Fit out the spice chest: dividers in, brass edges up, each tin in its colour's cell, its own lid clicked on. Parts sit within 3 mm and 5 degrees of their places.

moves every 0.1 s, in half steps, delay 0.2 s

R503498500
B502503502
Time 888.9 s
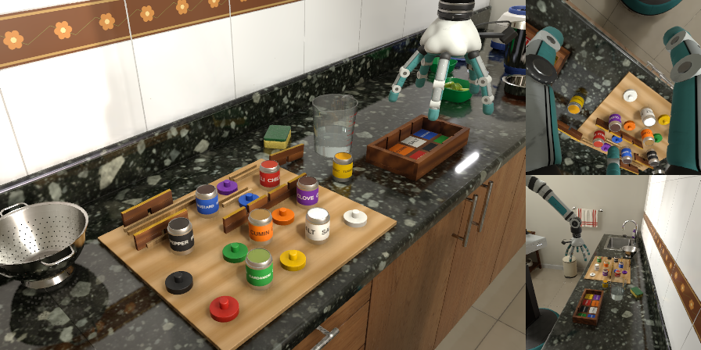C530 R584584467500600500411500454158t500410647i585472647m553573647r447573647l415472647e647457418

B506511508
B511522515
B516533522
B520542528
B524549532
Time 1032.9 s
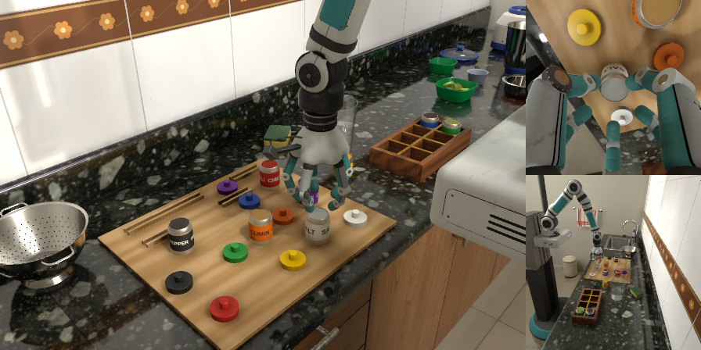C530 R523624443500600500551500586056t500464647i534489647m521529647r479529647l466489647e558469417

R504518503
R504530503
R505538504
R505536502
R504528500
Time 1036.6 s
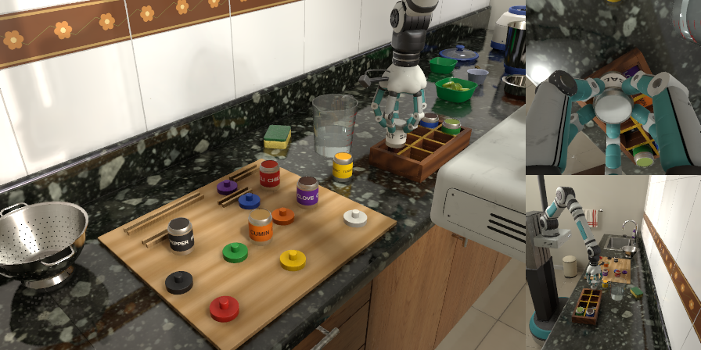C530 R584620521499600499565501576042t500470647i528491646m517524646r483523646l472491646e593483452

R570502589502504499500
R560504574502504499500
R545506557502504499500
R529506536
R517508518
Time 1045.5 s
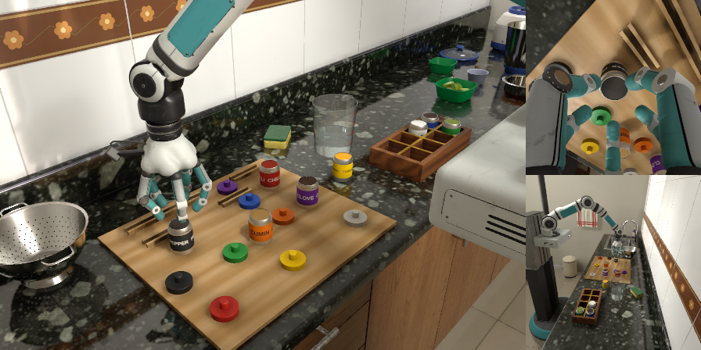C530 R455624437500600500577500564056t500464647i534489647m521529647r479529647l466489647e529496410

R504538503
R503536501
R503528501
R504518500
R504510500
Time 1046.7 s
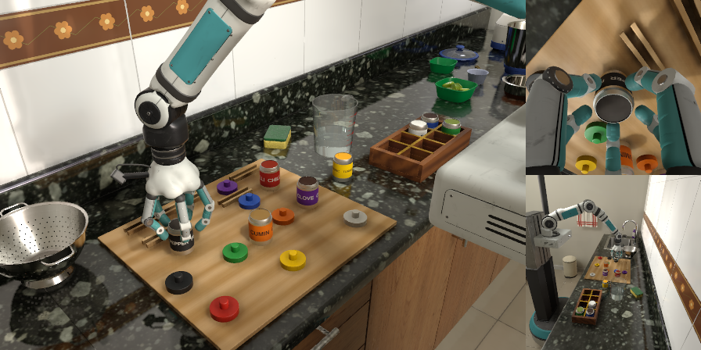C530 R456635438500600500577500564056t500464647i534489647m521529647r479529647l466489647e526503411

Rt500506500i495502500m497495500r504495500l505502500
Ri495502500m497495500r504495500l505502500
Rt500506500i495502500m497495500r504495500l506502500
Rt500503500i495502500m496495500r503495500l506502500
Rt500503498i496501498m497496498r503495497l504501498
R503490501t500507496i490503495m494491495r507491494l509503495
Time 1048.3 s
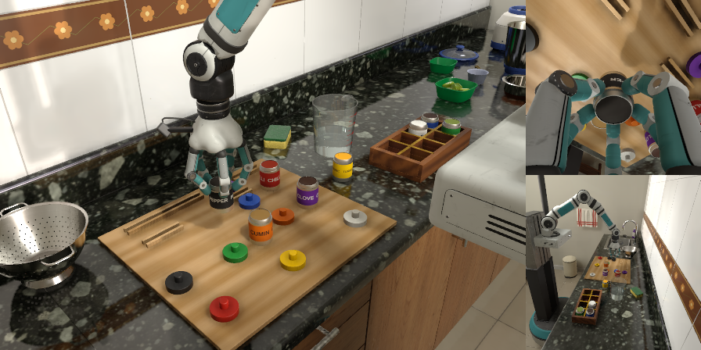C530 R481619454499600500586500551042t500471646i528491646m517524647r483523646l473491646e543482418

R608490563499520498500
R609492565502520499500
R608492566502522499500
R607494564500522500500
R608496564499522498500
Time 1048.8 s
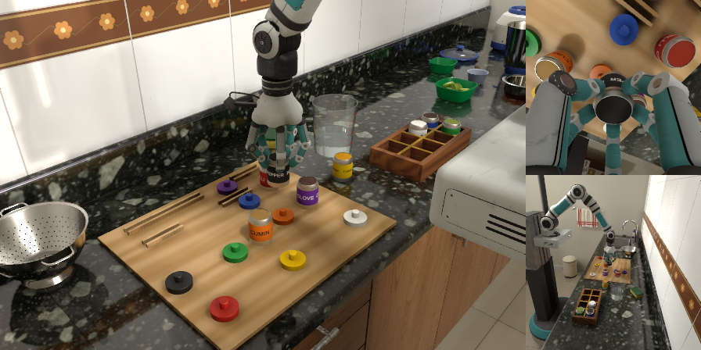C530 R511616472499600500594501533042t500471646i528491646m517524647r483523646l473491646e558475427

R609498565501524497500
R608498566502524499500
R607498564500522500500
R607500564500522500500
R607502564502524499500
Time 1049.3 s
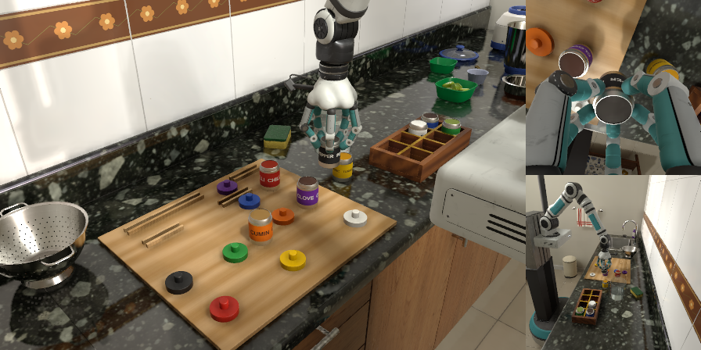C530 R540616490499600499599501512042t500471646i528491646m517524647r483523646l473491646e572473436

R607502564502524499500
R607502564501522497500
R606502563499520498500
R606502563500520500500
R607504564502520499500
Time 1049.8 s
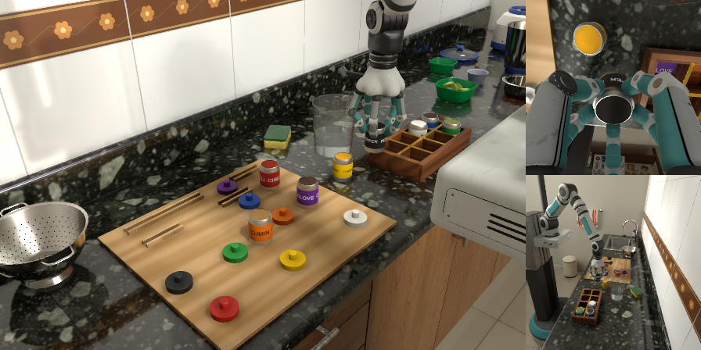C530 R567617506500600499600500492042t500471646i528491646m517524647r483523646l473491646e584476443

R606506563502520499500m491487493
R606506563502518499500
R603506562502516499500
R596508559502514499500
R582510548501512497500
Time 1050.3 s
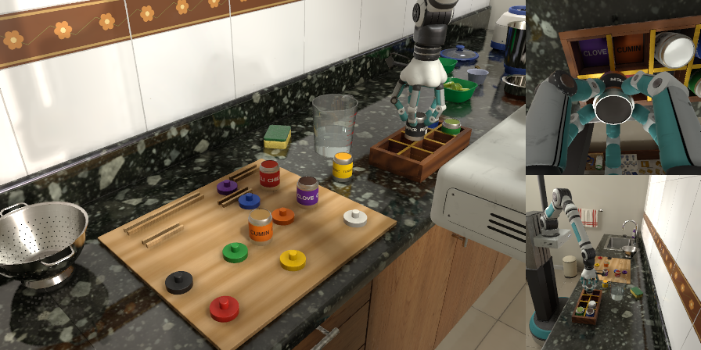C530 R599619526499600499596501472042t500471646i528491646m517523647r483523646l473491646e601485454

R564510538501508497500
R542508522502506499500
R524508510
R509504504
hold
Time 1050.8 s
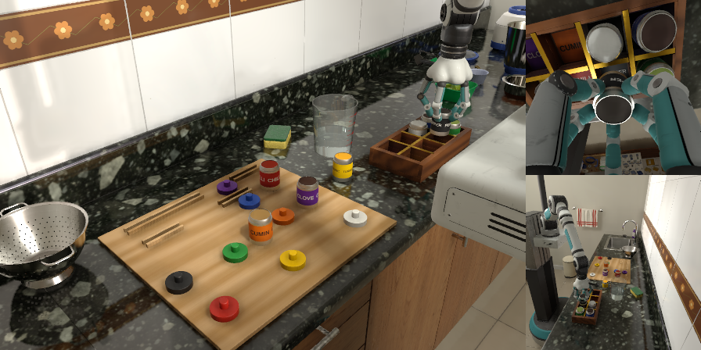C530 R615623536500600500594500465042t500471646i528491646m517523646r483523646l473491646e609493459

hold
hold
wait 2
R497496495
hold
hold
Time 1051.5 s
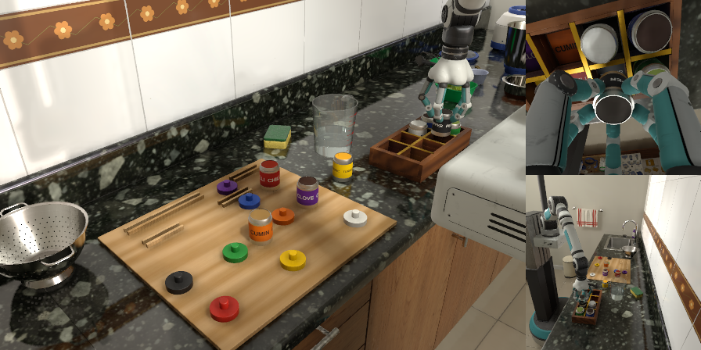C530 R615623536500600500594500465042t500471646i528491646m517523646r483523646l473491646e609493459

hold
R498506497t500509497i487504495m492488494r508489495l513504495
R500518496t500507497i489504495m494490495r507491496l510503496
R499532494t500506498i491503497m495492496r505493497l508502497
R499540494t500505498i493503497m496494496r504494497l507502497
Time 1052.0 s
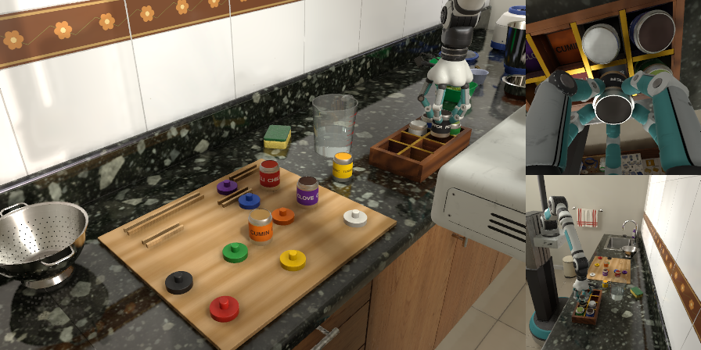C530 R614624536500600500594500465042t500471646i528490646m518523647r483523647l473491646e609494459

R500538496i494502498m496494497r504495498l506501498
R501530497t500504499m497495498r503496498l505501498
R501520497i495502498l504501498
R500510496m497495498
Rt500504499m497496498r503497499
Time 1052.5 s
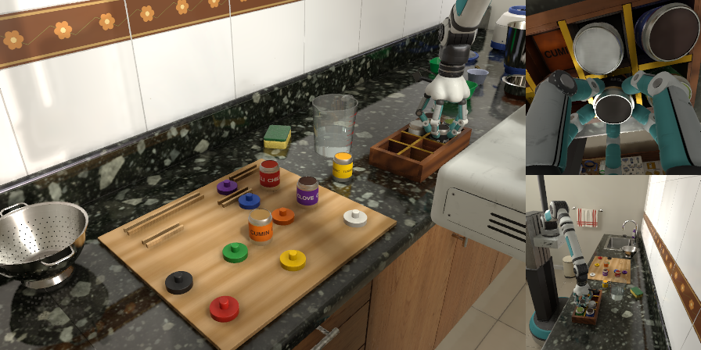C530 R614634535500600500594500465043t500470647i529490647m518524646r483524647l472491647e609500463

R498500497l504501499
Rt500503499
hold
Rt500502499i497501499m498497499r502497499l503501499
R501502497t500501500i499500500m499499500r501499500l501500500
Rt500499500i501500500m500501500r500501500l499500500
Rm501501500
Rt500499500i501500500r499501500l499500500
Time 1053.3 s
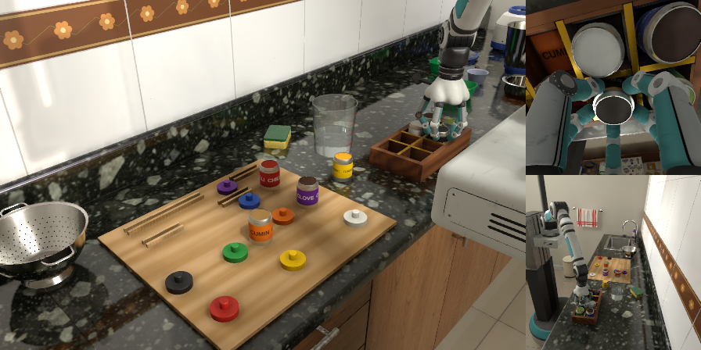C530 R614635535500600500594500465045t500470647i529491647m518525647r482525647l471491647e609501463

R501488497t500499500i501500500m501501500l499499500
R498476497t500497500i503499500m502502500r498502500l497499500
R492466490t500495500i505498500m503504500r497504500l495498500
R480462481i503499500m502503500l496499500
R459464468i502499500
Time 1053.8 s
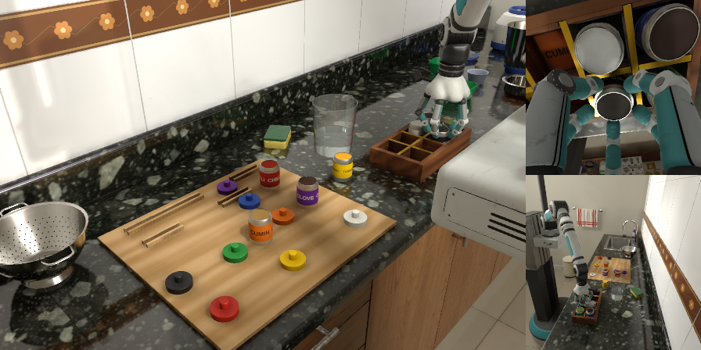C530 R613632535500600500594500465051t500466647i532490647m520527647r480527647l468490647e608498462

R439472452r500501499
R421476436500498500500r500500499
R409478427
R402482422
R399484421498498501500
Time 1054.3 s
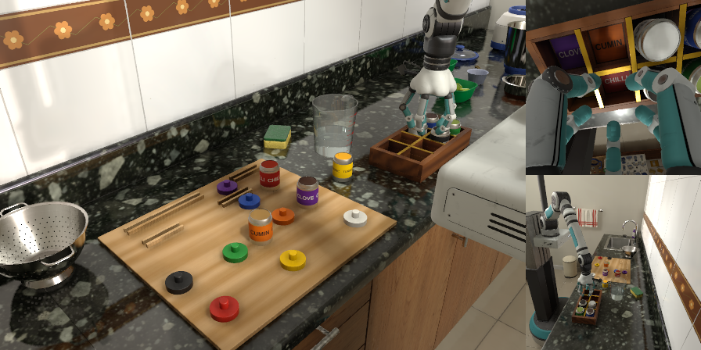C530 R595624521500600500594500466056t500464647i534489647m521529647r479529646l466489647e599485454

R398488419
R400490418500498500500
R400490418
R399490421499498503500
R399492421499496503500
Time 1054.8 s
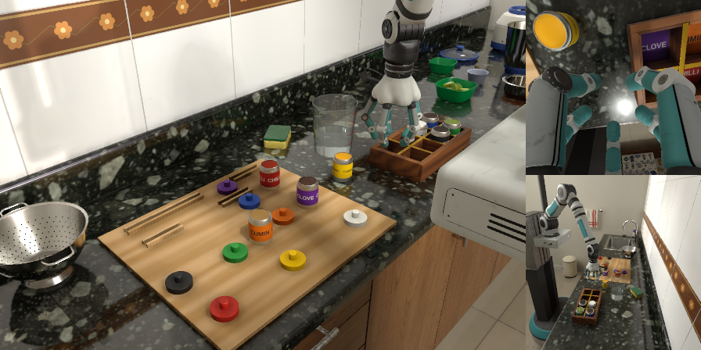C530 R567621499501600501595499468056t500464647i534489647m521529647r479529646l466489647e584475443

R401494420
R399496421498498501500
R399496421498498501500
R399496421
R401496420499498503500
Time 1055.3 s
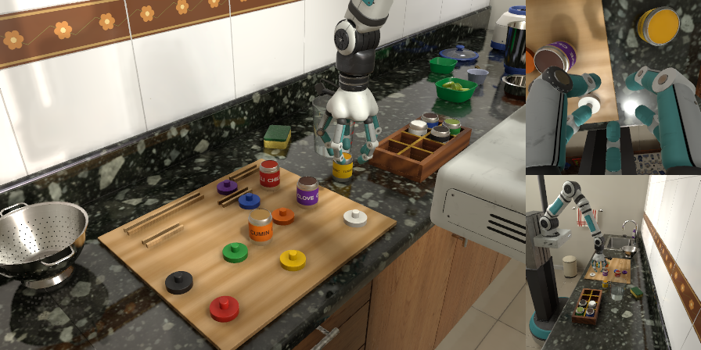C530 R539620477500600500595500470056t500464647i534489647m521529647r479529646l466489647e569471432

R402498422
R402500422498498501500
R403502424498498501500
R405502427
R419504437498498501500
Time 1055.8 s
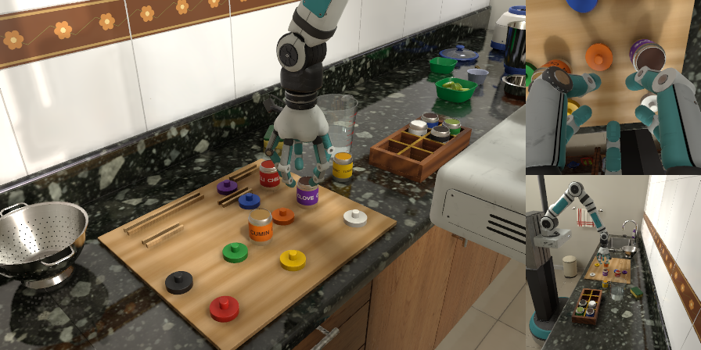C530 R513620457500600500596500472056t500464647i534489647m521529647r479529646l466489647e558472422

R438506450
R460508469
R479510482
hold
R501500497
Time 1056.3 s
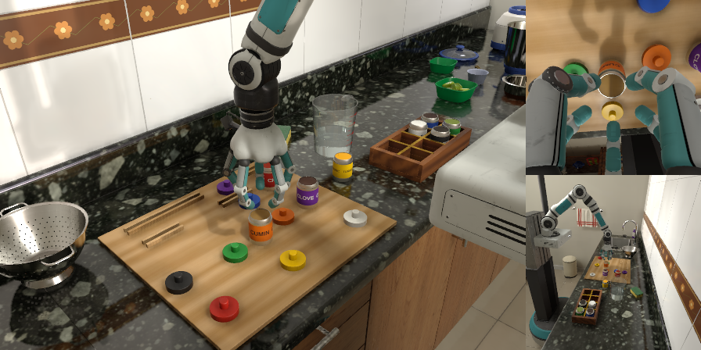C530 R495622444500600500596500473056t500464647i534489647m521529647r479529646l466489647e547476415

hold
hold
R503498501
hold
R504498503
R506498503
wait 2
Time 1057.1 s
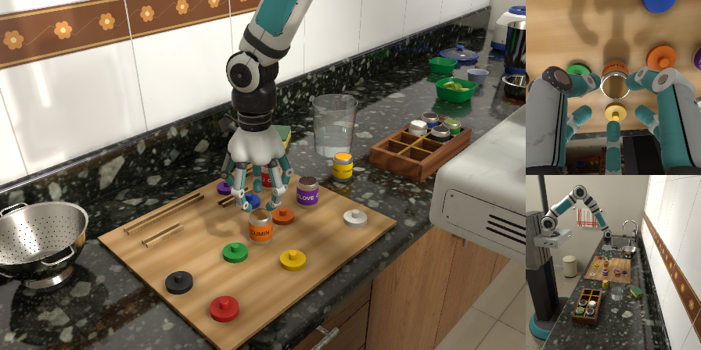C530 R495623443500600500596500473056t500464647i534489647m521529647r479529646l466489647e546477415

R503498501
hold
R503502501
R503512501
R503524501
R503536501
R503540501
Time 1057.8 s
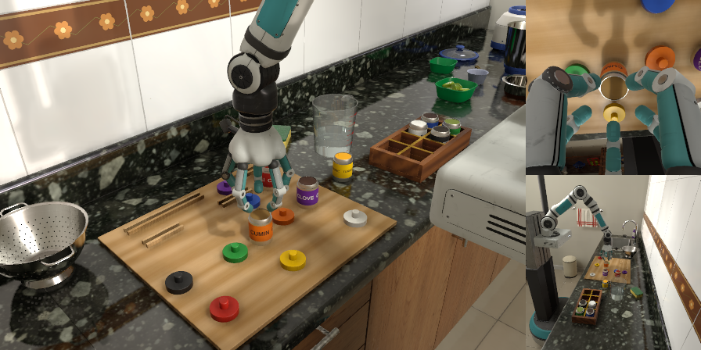C530 R495625443500600499596500473056t500464647i534489647m521529647r479529646l466489647e545479416

R503536501
R503526501
R504516500
R503508501
hold
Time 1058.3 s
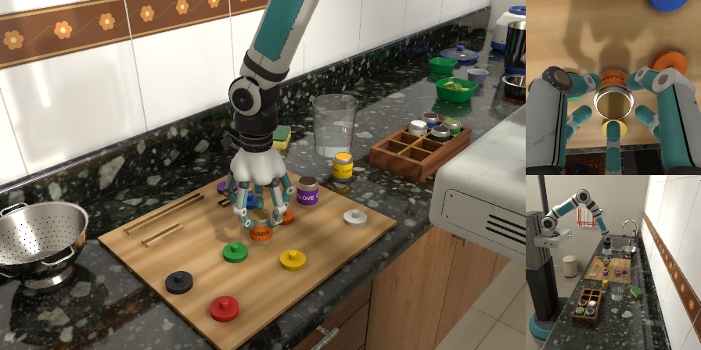C530 R495634444500600499596500473056t500464647i534489647m521529647r479529646l466489647e541484418

hold
Rt500502500i499500500m499499500r500499500l501500500
R502500499t500506500i495502500m497496500r502497500l505501500
Ri492503500m495493500r505494500l508502500
Rt500506500i495502500m497496500r506492500l505502500
R504498500t500506500i495502500m497495500r503496500l505502500
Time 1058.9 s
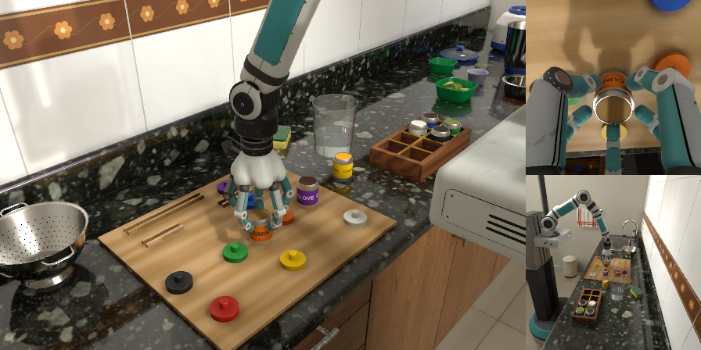C530 R495636444500600500596500473053t500466647i533489647m521528647r479528646l467489647e540485418

R504496500t500503498i496501498m497497498r502498498l504502498
R504488500t500507497i490503496m494492496r505493496l510503496
R503478501t500511495i485505493m490487493r509488493l515505493
R507460505501496502500t500511495i484505493m490486493r509487493l516505493
R517444514501492502500i485505493l515505493
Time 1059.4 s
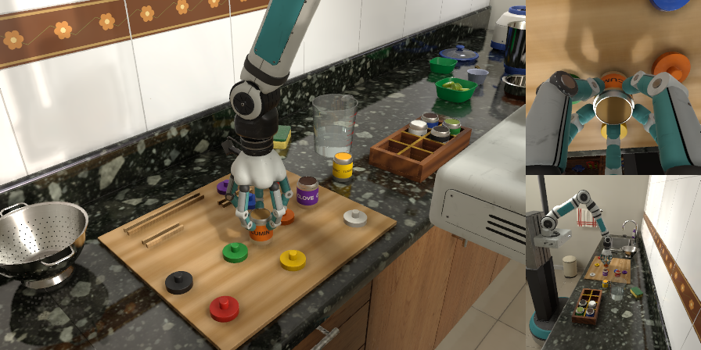C530 R495635444500600500596500473044t500470647i528491647m518525647r482525647l472491647e541485418

R539442533500488500500
R561448556499484498500
R579458573500480500500
R588468581500476500500
R592478584500474500500
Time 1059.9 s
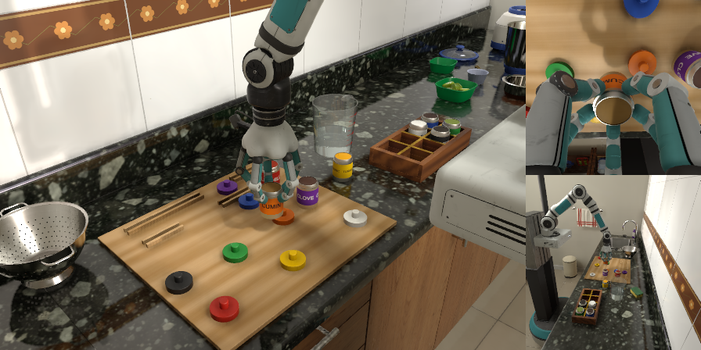C530 R502622451500600500598500482043t500471646i528491646m517524647r482524646l472491646e551475418

R593486586502472499500
R591490587502470499500
R593492586502468499500
R594496587502468499500
R594498587499468498500
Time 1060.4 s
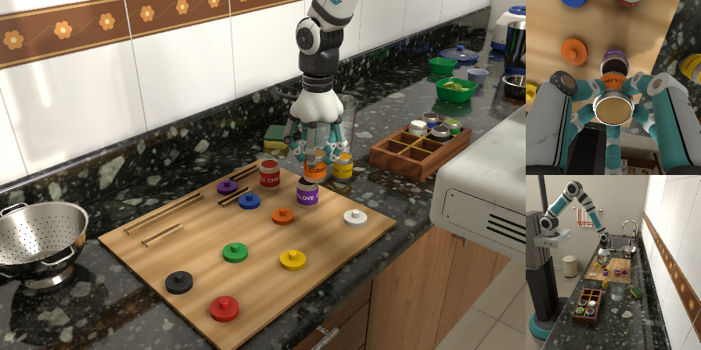C530 R530617477499600500599501510043t500471646i528491646m517524647r482524646l472491646e568471430

R593500586499466498500
R593500586502466499500
R593502586502468499500
R592504584502470499500
R590506585502470499500
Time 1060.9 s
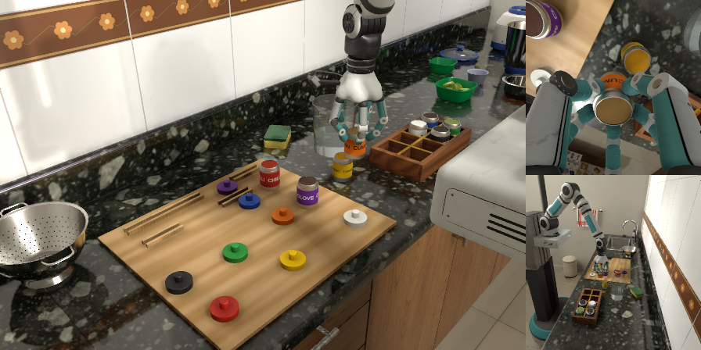C530 R555617501500600499592501540043t500471646i528491646m517524647r482524646l472491646e581476442

R590506585502472499500
R589508583502476499500r510488493l514506493
R587510578502478499500
R573512565502482499500
R556512551502486499500
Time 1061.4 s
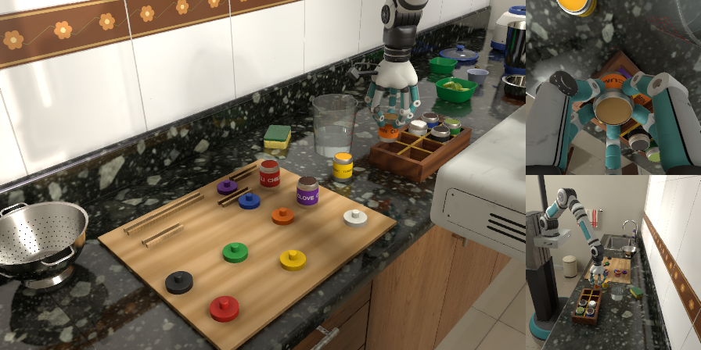C530 R578619523500600500579500561043t500471646i528491646m517524647r482524646l472491646e591484452

R536512532502492499500
R520510516500496500500
R507504505
R502500499502500499500
hold
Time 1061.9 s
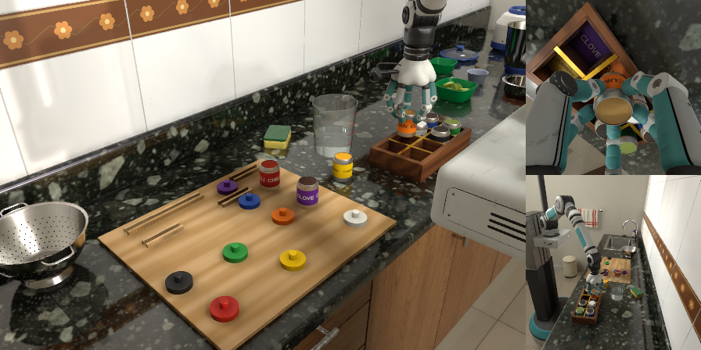C530 R592623536500600499572501570043t500471646i528491646m518524647r483525646l472491646e597493459

hold
hold
hold
R498496497
R497496495
hold
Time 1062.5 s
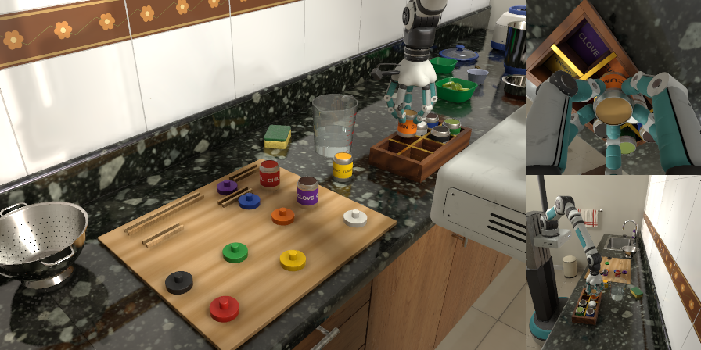C530 R592623536500600500572500570043t500471646i528491646m518524647r483525646l472491646e597493459

R500498496
Ri486506493m490487492
hold
R499500498t500507497i489505495m492489494r507491495l511505495
R501510497t500506498i491504496m493491496r506493497l509504497
R501522497t500504498i493503497m494493496r505494497l507503497
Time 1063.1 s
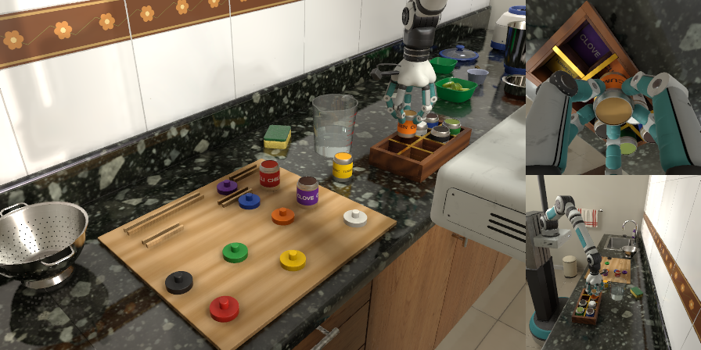C530 R591623535500600500572500570043t500472646i528491646m517524646r483525646l472491646e597493459

R501536497501500502500t500503499i494503498m495494497r504495498l506503498
R500542496503500501500i495503498m496494497l505503498
R502536495t500503499r503496498l505502498
R501526497i496502498m496495498l504502498
R501516497t500502499
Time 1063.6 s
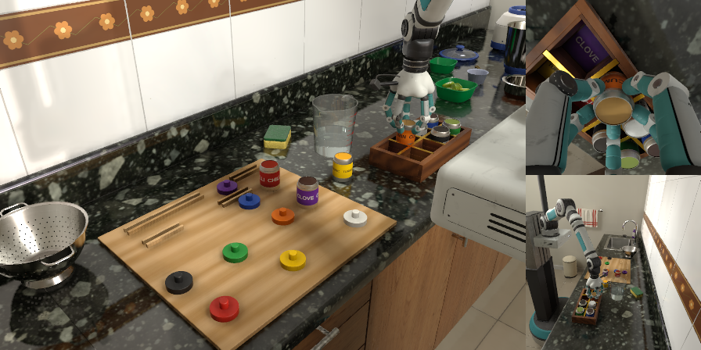C530 R591632535500600501572500570044t500471647i528491647m518525646r482525646l472491647e597498462

R499508498m497495498
hold
R501500497i496502499r503497499l504502499
Rm497496498
hold
